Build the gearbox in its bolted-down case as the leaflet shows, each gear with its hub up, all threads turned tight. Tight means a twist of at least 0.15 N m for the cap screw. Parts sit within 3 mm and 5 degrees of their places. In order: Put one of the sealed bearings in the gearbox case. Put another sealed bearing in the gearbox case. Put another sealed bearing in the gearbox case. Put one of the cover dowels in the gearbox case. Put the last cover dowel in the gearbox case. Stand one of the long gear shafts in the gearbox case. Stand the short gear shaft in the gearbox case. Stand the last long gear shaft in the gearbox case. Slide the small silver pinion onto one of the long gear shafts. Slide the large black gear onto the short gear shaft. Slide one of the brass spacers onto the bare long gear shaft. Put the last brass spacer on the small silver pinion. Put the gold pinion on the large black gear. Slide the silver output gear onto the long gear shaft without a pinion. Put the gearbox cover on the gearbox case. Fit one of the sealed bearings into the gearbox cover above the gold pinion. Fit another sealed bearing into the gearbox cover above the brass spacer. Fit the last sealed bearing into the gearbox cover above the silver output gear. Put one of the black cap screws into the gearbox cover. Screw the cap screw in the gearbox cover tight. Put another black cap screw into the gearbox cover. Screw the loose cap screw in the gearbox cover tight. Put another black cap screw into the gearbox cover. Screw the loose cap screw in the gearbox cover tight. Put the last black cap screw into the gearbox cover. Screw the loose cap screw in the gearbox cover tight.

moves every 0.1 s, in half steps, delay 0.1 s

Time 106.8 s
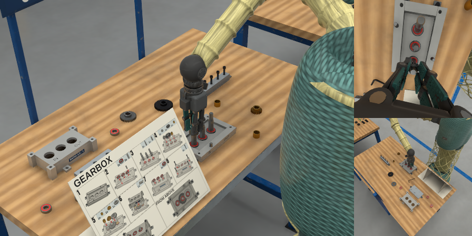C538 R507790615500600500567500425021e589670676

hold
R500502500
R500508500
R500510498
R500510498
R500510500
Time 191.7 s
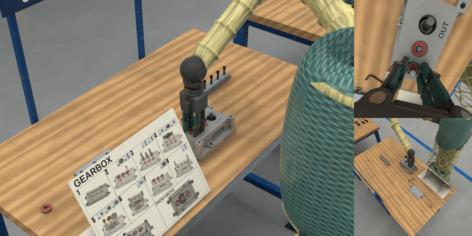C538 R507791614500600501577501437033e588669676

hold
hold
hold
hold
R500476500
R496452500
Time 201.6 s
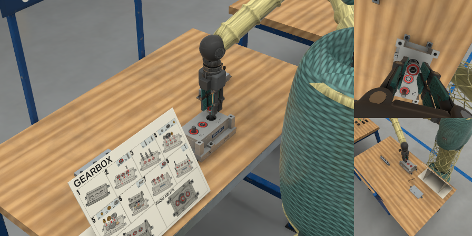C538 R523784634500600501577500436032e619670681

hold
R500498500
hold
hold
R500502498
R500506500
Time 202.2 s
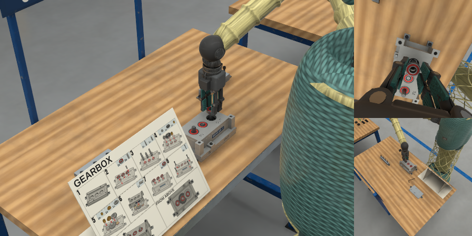C538 R523784634500600500577500437032e619670681

R500508500
R498506498
R498506498
R500506500
R500506500
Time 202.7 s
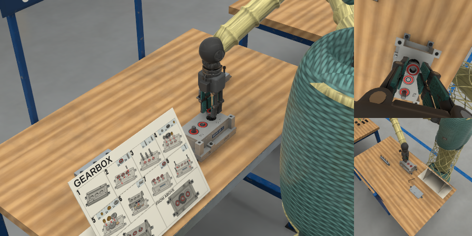C538 R523786634500600500577500437032e618671681

R500506498
R500508498
R498508498
R498508500
R500510500
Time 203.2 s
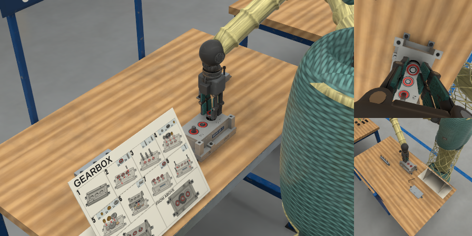C538 R523788634500600500577500436032e617672681

R500510498
R498510498
R498510498
R500510498
R500498498
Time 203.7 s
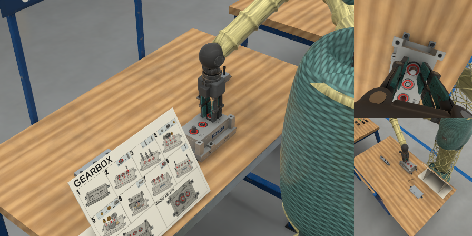C538 R523791634500600500577500436032e616673681

hold
R498496500
hold
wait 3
R500500498
R500502498
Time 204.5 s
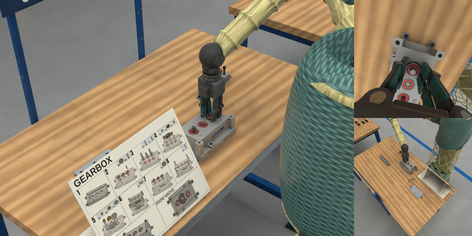C538 R523791634500600500577500437032e616673681

R500504498
R498504500
R498504500
hold
hold
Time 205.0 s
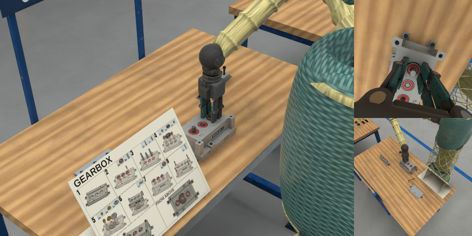C538 R523791634500600500577500436032e615673681

R500502500500500500510
R500502500500500500508
hold
hold
hold
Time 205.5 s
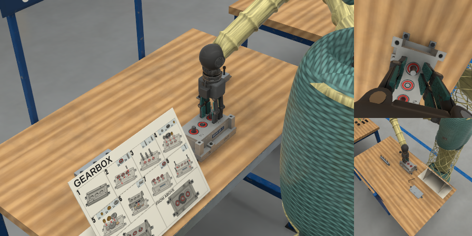C538 R523792634500600501577501436040e615673681

hold
R498478500
R499456506500498500500
R499446528500484500500
R498450554500468500500
R495472578500450498500
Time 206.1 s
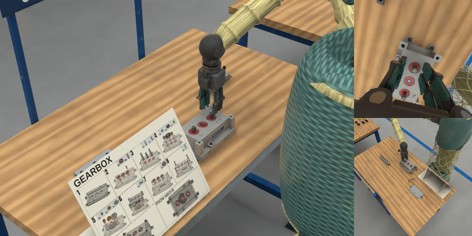C538 R523781640499600501584501446040e622669681

R495498592500434498500
R495510598500428500500e530522503
R495512598500426500500
R497512596500426500500
R495512596502426500500
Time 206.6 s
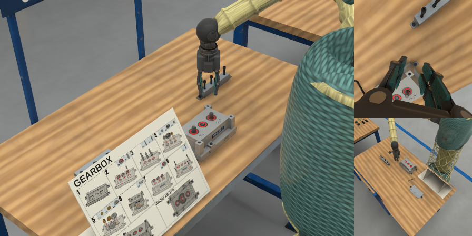C538 R522782664500600500600500502040e628672681

R493510596502426500500
R493510596502426500500
R496510588502432502500
R497510576502442502500
R497506558502454500500
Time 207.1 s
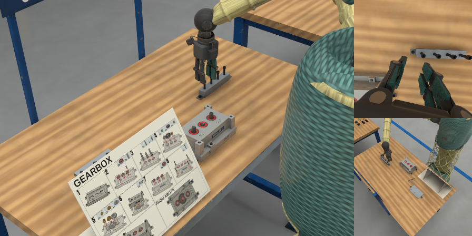C538 R521786691500600500575500567040e629676682

R498504538502468500500
R498502518502484500500
hold
hold
hold
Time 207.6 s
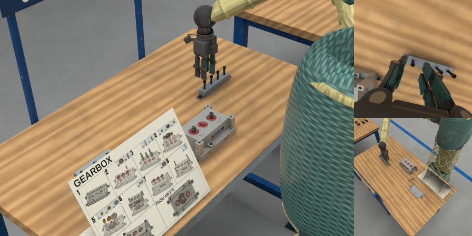C538 R520786696500600500564500577040e628677682

hold
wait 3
R500514498500500500479
R500530500
R500534500
R500530498
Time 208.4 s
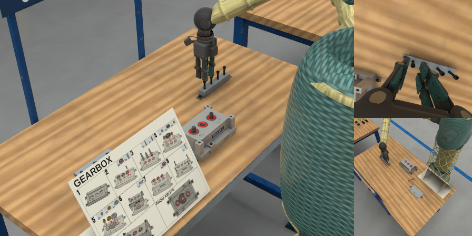C538 R520791696500600500564500577019e626678682

R500522498
R500512498
hold
hold
R500498500500500500481
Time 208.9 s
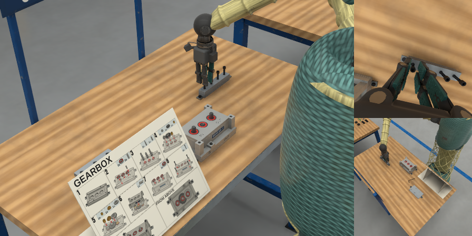C538 R520795696500600500564500577019e625679682

hold
hold
hold
hold
hold
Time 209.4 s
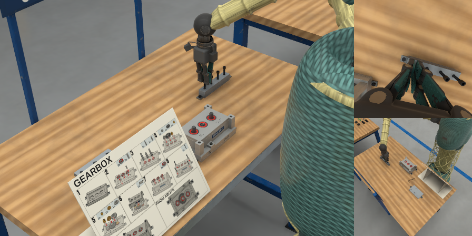C538 R520795696500600500564500577004e625679682

R500484498
R500468498
R498460498
R498460496
R499458494500498500500
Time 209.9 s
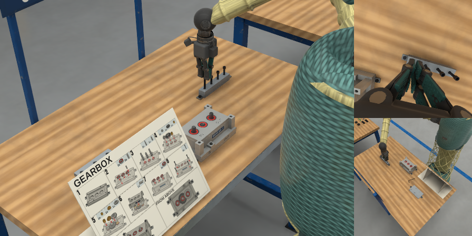C538 R520787696500600500564500577004e627677682

R500458486500496500500
R499462460500488500500
R498466433500478498500
R496466413500472498500e510488497
R495464403500470500500e508488497
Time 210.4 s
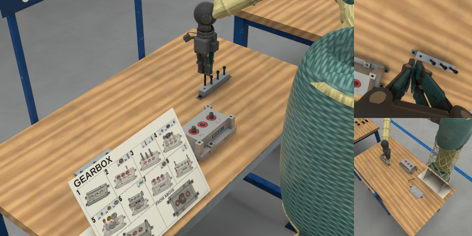C538 R520779686500600501554499584004e630674681

R496470397500470500500e500488498
R496478397498468500500
R497494403498470498500
R496508415498474498500
R497512435498482500500
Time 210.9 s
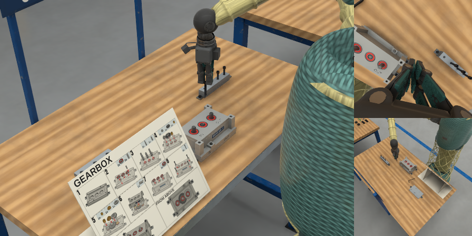C538 R519773660500600501529499596004e629670681

R499512456498488500500
R501506478500492500500
R499502492
hold
hold
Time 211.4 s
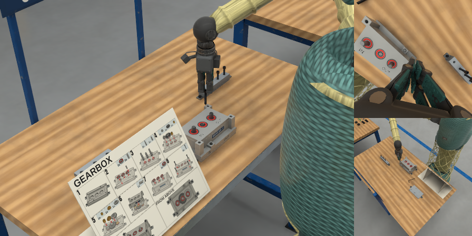C538 R519776652500600501520499598004e625670681

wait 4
R502500500
R506502499
R508502497
R510502497
R508504497
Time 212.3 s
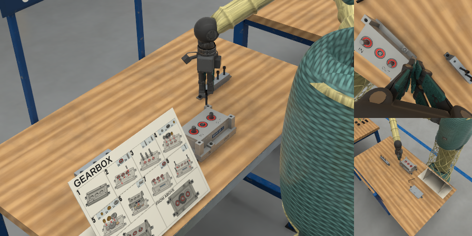C538 R520776652500600501521499598004e626670681

R504506498498500502500
R502508498
R502508500500500500500
R500508498
R498508498
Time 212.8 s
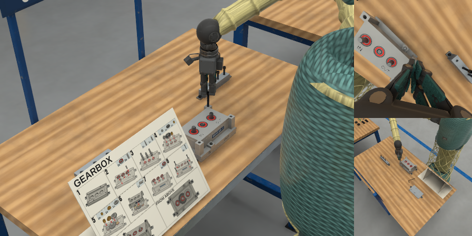C538 R521778652500600500521500598004e627671681

R498508498
R500508500
R500510500
R500510498
R500510498
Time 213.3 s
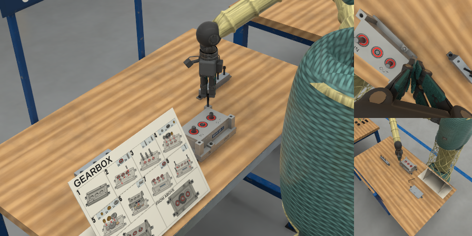C538 R521781652500600500521500598004e626672681

R500510498
R500510498
R500510498
R498510500
R498510500
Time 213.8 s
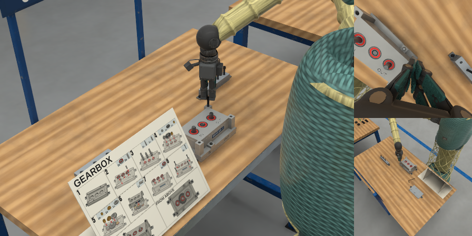C538 R521784652500600500521500598004e625673681

R500510498
R500510498
R500510500
R500510500
R500510498
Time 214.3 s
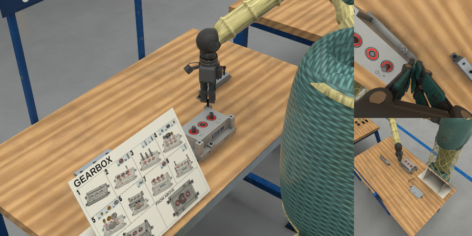C538 R521787652500600500520500598004e624673681

R500510498
R500510498
R500510500
R500506500
hold
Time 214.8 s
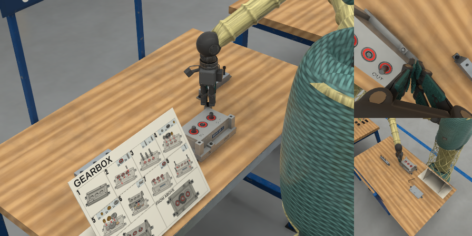C538 R521790651500600501520499598004e622674681

hold
hold
R500502502500528500500e502508500
R500502502500556500500
R500502502500578500500
R500502502500594500500
